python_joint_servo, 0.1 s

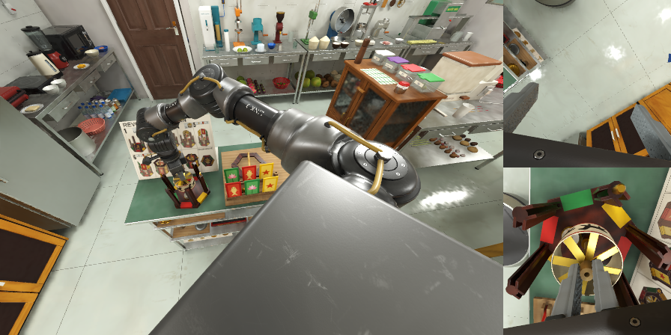R joints 91 13 -121 66 -62 12 -105, 617 -188 143, 0 -1 -100, 95 -31 0, 14. L joints -30 140 37 99 -77 40 134, 483 409 498, 0 0 -100, 0 100 0, 110. Torso joints 913. Base. Head -49 51. Camera 100 -58 743, 41 -48 -78, -76 -65 0
right.servo_j([1.585, 0.225, -2.107, 1.159, -1.085, 0.215, -1.839])
right.gripper.move(0.014)
left.servo_j([-0.530, 2.451, 0.650, 1.734, -1.337, 0.700, 2.334])
left.gripper.move(0.110)
torso.move(0.913)
base.move(0.000, 0.000, 0.000)
head.move(-0.863, 0.892)

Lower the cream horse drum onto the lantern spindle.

right.servo_j([1.576, 0.224, -2.110, 1.154, -1.078, 0.211, -1.842])
right.gripper.move(0.000)
